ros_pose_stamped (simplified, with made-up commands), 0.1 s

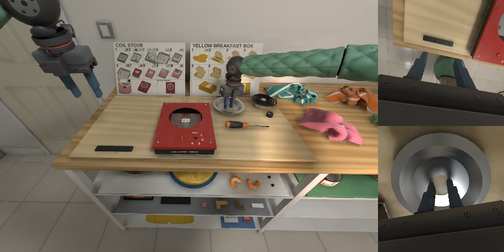R 830 -198 24, 0 0 -100, 34 -94 0, 24. L 529 301 264, 14 0 -99, 0 -100 0, 52. Base. Camera 146 3 477, 75 1 -66, 2 -100 0
right_pose: {position: {x: 0.8304, y: -0.1984, z: 0.0244}, orientation: {x: 0.985, y: 0.173, z: 0.000, w: 0.002}}
right_gripper: {position: 0.0236}
left_pose: {position: {x: 0.5287, y: 0.3007, z: 0.2638}, orientation: {x: 0.998, y: 0.000, z: 0.069, w: 0.000}}
left_gripper: {position: 0.0520}
base: {forward: 0.0000, left: 0.0000, turn_left: 0.000}

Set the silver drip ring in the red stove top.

right_pose: {position: {x: 0.8308, y: -0.1981, z: 0.0478}, orientation: {x: 0.985, y: 0.173, z: 0.000, w: 0.002}}
right_gripper: {position: 0.0266}
left_pose: {position: {x: 0.5288, y: 0.3008, z: 0.2639}, orientation: {x: 0.998, y: 0.000, z: 0.069, w: 0.000}}
